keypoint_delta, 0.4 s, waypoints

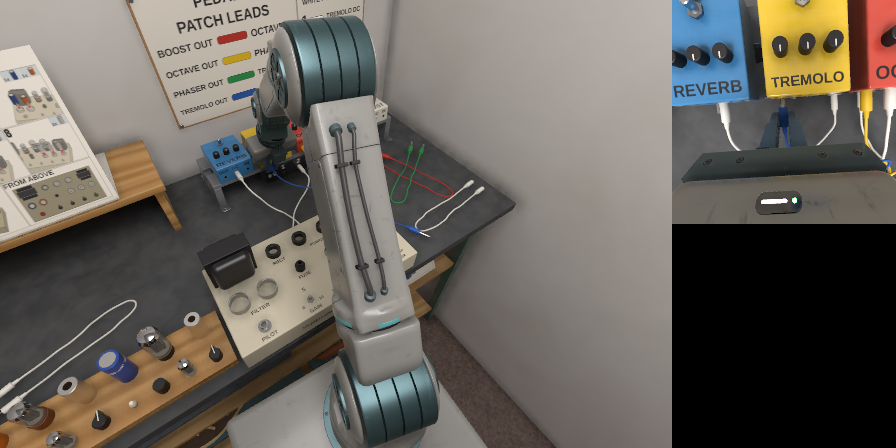R -172 562 680, -19 94 29, 83 0 55, 12. Base. Head -30 50. Camera 666, 0 76 65, 100 0 0

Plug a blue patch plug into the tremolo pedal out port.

R494501509509500508489500495 B500500500
